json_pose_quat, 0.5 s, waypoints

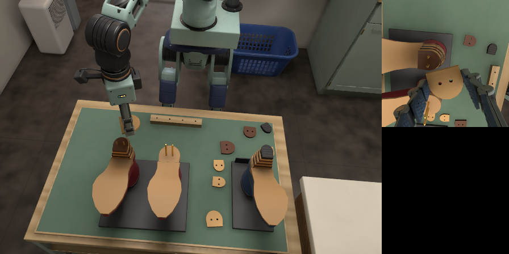R 585 -172 286, 0 0 -100, -93 -36 1, 58. Base. Camera 1050 5 932, -58 0 -82, -7 100 5
{"arm": {"position": [0.585, -0.172, 0.286], "rotation": [0.003, 0.825, -0.565, 0.000], "gripper": 0.058}, "base": [0.000, 0.000, 0.000]}

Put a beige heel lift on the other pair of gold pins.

{"arm": {"position": [0.638, -0.080, 0.284], "rotation": [0.001, 0.988, -0.153, -0.001], "gripper": 0.047}}
